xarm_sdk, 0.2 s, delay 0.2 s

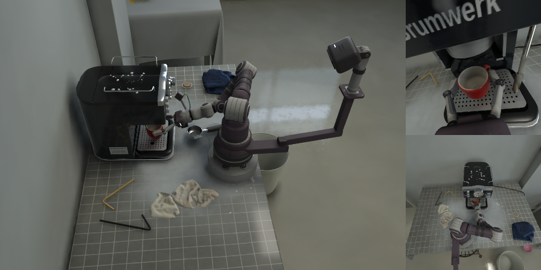R 120 257 90, -2 96 -30, 100 2 0, 60. Camera -843 165 1001, 70 -5 -71, -8 -100 0
arm.set_servo_cartesian([119.7, 256.6, 89.7, -179.6, -72.8, 91.1])
arm.set_gripper_position(556)

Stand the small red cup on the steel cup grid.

arm.set_servo_cartesian([119.6, 256.6, 88.8, -179.8, -72.8, 91.2])
arm.set_gripper_position(678)
